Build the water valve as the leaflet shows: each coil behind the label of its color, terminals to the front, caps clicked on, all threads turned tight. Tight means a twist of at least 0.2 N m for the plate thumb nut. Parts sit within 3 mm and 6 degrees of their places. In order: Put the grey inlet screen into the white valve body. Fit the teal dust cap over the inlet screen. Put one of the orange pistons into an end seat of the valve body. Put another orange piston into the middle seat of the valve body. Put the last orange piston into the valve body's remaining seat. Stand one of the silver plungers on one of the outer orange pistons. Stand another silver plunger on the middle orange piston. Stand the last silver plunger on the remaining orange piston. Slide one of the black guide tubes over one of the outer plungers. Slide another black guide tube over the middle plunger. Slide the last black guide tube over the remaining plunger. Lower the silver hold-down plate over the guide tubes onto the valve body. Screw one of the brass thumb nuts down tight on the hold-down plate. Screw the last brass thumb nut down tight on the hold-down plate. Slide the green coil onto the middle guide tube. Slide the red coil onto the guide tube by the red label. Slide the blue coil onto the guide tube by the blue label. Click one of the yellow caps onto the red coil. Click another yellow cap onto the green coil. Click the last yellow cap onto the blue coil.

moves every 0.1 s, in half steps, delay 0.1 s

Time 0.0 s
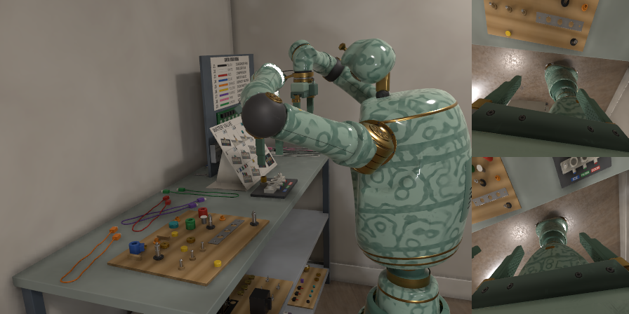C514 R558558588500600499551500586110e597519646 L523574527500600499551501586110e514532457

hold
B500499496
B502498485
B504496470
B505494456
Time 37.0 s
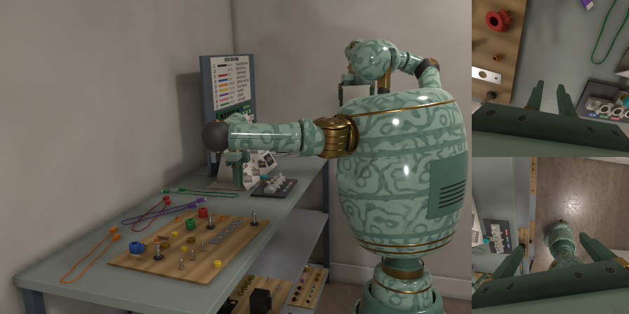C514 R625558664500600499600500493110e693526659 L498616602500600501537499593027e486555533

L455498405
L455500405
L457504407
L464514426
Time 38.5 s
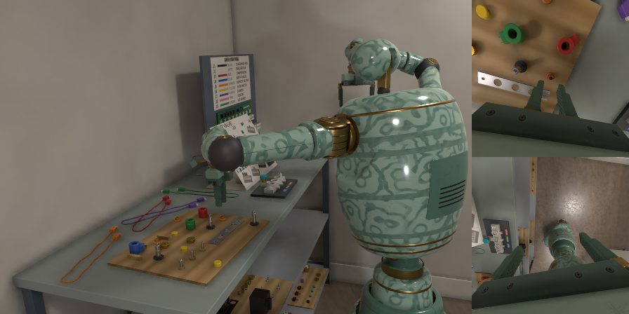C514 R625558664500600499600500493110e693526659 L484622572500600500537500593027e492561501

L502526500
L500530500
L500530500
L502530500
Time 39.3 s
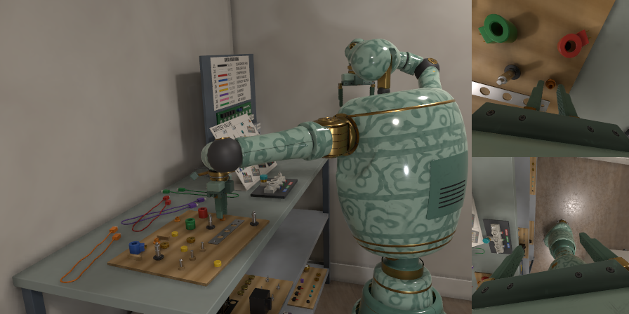C514 R625558664500600499600500493110e693526659 L484633573500600500537500593027e492563502

hold
L502500499
L502500499500500500473
hold
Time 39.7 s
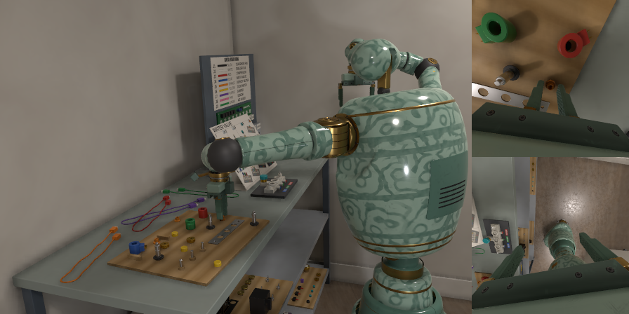C514 R625558664500600499600500493110e693526659 L484634573500600500537500593027e492563502

L500500500
hold
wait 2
L500480498
L503460503
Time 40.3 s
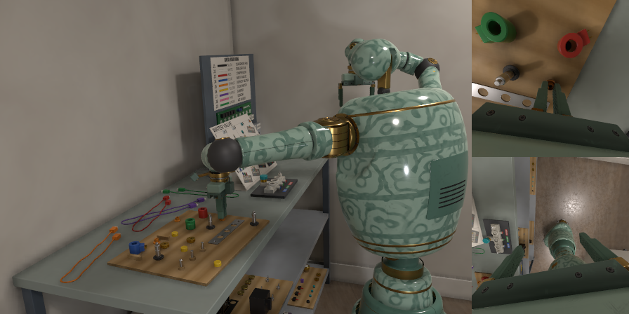C514 R625558664500600499600500493110e693526659 L484634573500600500537500593012e492563502

L517448525
L531446549
L543462570
L550480582e477480579
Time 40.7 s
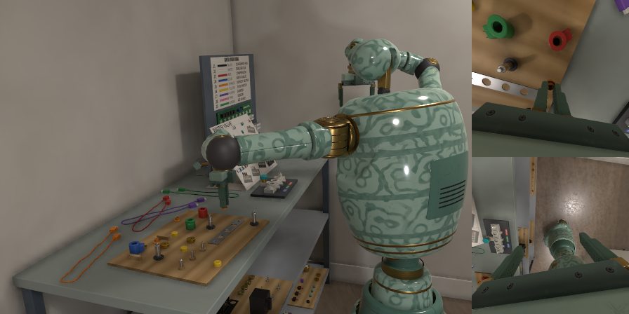C514 R625558664500600499600500493110e693526659 L488624578500600500537500593012e490561506

L554490585
L554490583
L556492583
L555490585
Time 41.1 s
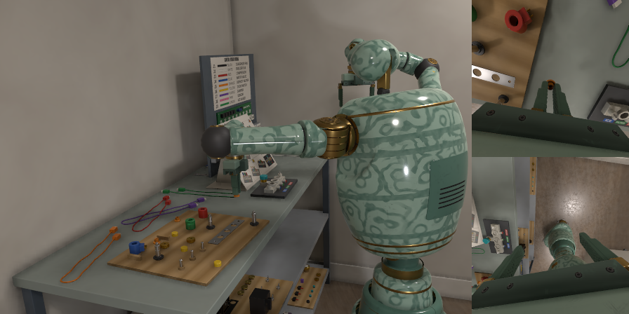C514 R625558664500600499600500493110e693526659 L497621594500600499537501593012e486557526

L554490585
L554490585
L554492585
L554492585
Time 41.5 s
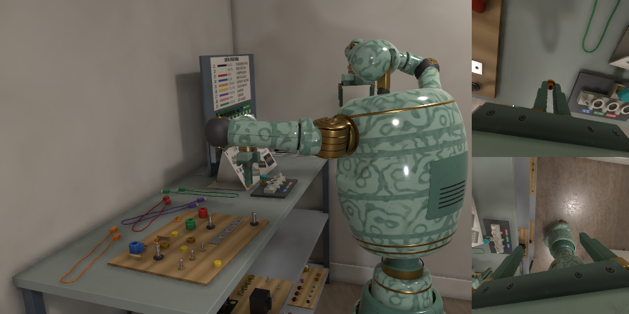C514 R625558664500600499600500493110e693526659 L511619615500600499537501593012e488554547

L554490583
L554490583502500499500
L554490585
L552492584
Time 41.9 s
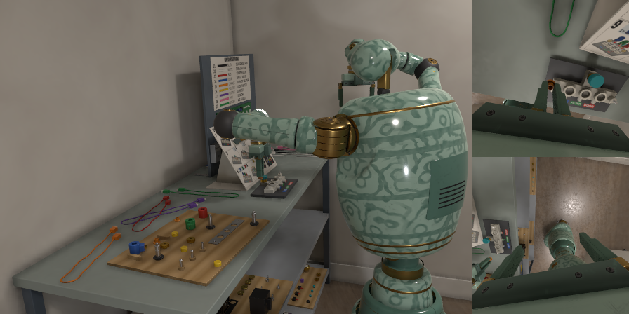C514 R625558664500600499600500493110e693526659 L522617633500600499537501593012e495552567

L552492584
L552494584
L552502583
L549514578
